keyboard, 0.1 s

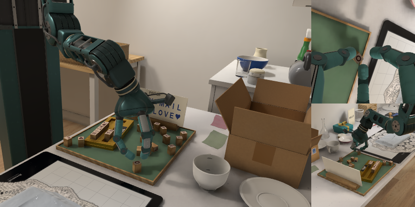R -12 337 557, 21 88 -42, -58 -23 -78, 27, tips 0 -22 152, 19 11 152, -19 11 152. Base. Camera 399, 3 35 94, 100 -8 0

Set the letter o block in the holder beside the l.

> a1 f7 s1
